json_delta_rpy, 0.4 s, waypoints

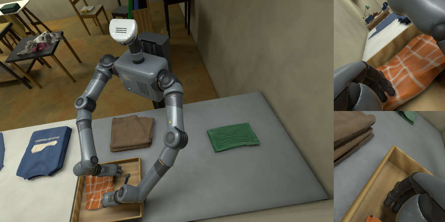R 586 47 37, 5 -10 -99, -54 84 -11, 36, tips 17 20 124, 26 73 124, 6 73 125, -15 73 121. L 704 135 39, 12 -14 -98, -60 78 -19, 36, tips 17 -21 124, 26 -73 125, 6 -73 124, -15 -73 121. Base. Camera 571 527 999, -45 -34 -82, -48 87 -10

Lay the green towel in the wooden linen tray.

{"right": {"position": {"x": 2.0, "y": -1.6, "z": 91.5}, "rotation": {"roll": -3.5, "pitch": -1.9, "yaw": 0.2}, "thumb": {"thumb_x": -0.1, "thumb_y": -0.2, "thumb_z": 0.0}, "index": {"index_x": 0.1, "index_y": -0.2, "index_z": 0.0}, "middle": {"middle_x": 0.0, "middle_y": -0.1, "middle_z": 0.0}, "ring": {"ring_x": -0.3, "ring_y": 0.0, "ring_z": 0.0}}, "left": {"position": {"x": 2.2, "y": -3.1, "z": 92.3}, "rotation": {"roll": -3.2, "pitch": -2.4, "yaw": 0.2}, "thumb": {"thumb_x": 0.0, "thumb_y": 0.5, "thumb_z": 0.2}, "index": {"index_x": -0.1, "index_y": -0.4, "index_z": 0.1}, "middle": {"middle_x": 0.0, "middle_y": -0.5, "middle_z": 0.2}, "ring": {"ring_x": 0.2, "ring_y": -0.1, "ring_z": 0.0}}}
